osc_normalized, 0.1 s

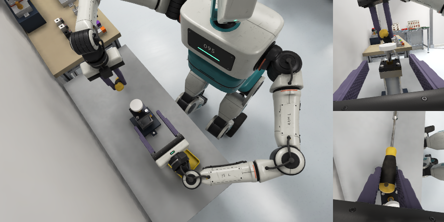R 442 -200 216, -8 4 -100, -91 41 9, 33. L 476 -21 174, -21 -98 0, -98 21 1, 90. Base. Camera 592 265 961, -23 -31 -92, -66 75 -9

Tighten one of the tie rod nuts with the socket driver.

[-0.039, 0.063, 0.122, 0.142, -0.063, 0.056, 1.00, 0.000, 0.000, 0.000, 0.000, 0.000, 0.000, -0.41, 0.000, 0.000, 0.000]
